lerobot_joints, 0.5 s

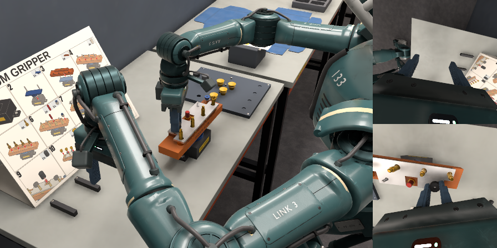R joints 88 2 -82 73 -93 97 53, 472 58 99, -1 0 -100, -32 95 0, 22. L joints 89 67 -71 102 92 -108 -56, 435 362 171, 1 2 -100, 100 -2 1, 76. Torso joints 256. Base. Camera 76 758 699, 37 -71 -60, -89 -46 0
{"right_j1.pos": 88.2, "right_j2.pos": 1.6, "right_j3.pos": -82.1, "right_j4.pos": 73.4, "right_j5.pos": -93.5, "right_j6.pos": 97.3, "right_j7.pos": 52.7, "right_grip.pos": 20, "left_j1.pos": 89.1, "left_j2.pos": 67.0, "left_j3.pos": -70.5, "left_j4.pos": 101.7, "left_j5.pos": 92.4, "left_j6.pos": -108.3, "left_j7.pos": -56.2, "left_grip.pos": 69, "t1.pos": 256.3, "forward.pos": 0.0, "left.pos": 0.0, "turn_left.pos": 0.0}

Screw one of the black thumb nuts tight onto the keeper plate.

{"right_j1.pos": 88.0, "right_j2.pos": 1.6, "right_j3.pos": -81.7, "right_j4.pos": 73.4, "right_j5.pos": -93.9, "right_j6.pos": 97.4, "right_j7.pos": 82.0, "right_grip.pos": 0, "left_j1.pos": 89.1, "left_j2.pos": 67.0, "left_j3.pos": -70.5, "left_j4.pos": 101.7, "left_j5.pos": 92.4, "left_j6.pos": -108.3, "left_j7.pos": -56.2, "left_grip.pos": 69, "t1.pos": 256.4, "forward.pos": 0.1, "left.pos": -0.1, "turn_left.pos": 0.0}
